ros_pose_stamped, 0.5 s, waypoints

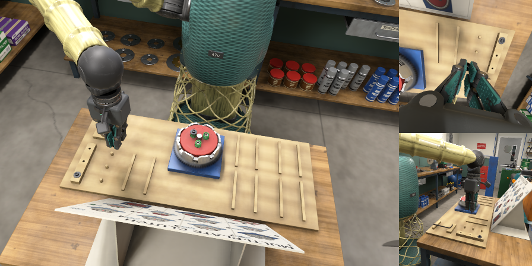R 744 -171 122, 0 -1 -100, -5 -100 1, 8. Camera 1171 104 752, -62 -8 -78, -23 97 8
pose: {position: {x: 0.7435, y: -0.1705, z: 0.1220}, orientation: {x: 1.000, y: -0.027, z: 0.000, w: 0.006}}
gripper: {position: 0.0080}

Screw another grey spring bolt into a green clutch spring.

pose: {position: {x: 0.6963, y: -0.0260, z: 0.1514}, orientation: {x: 0.992, y: -0.130, z: 0.000, w: 0.005}}
gripper: {position: 0.0001}
